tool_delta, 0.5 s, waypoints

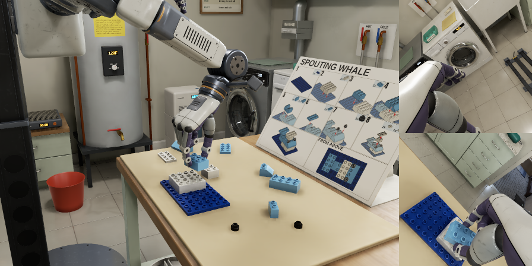R -7 305 750, 0 100 1, -76 0 -65, 15, tips 15 26 124, 15 66 126, 7 45 62, -10 43 56, -22 41 51. L -118 -11 1642, 0 100 0, -89 0 -45, 96, tips 15 12 123, 21 -106 124, 4 -106 125, -13 -107 122, -28 -104 102. Base. Camera 390, 0 31 95, 100 0 0

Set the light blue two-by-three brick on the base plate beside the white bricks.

R543529538501500528485t501520494i503480494m500500500r500501500l501499500 L500500500 B500500500
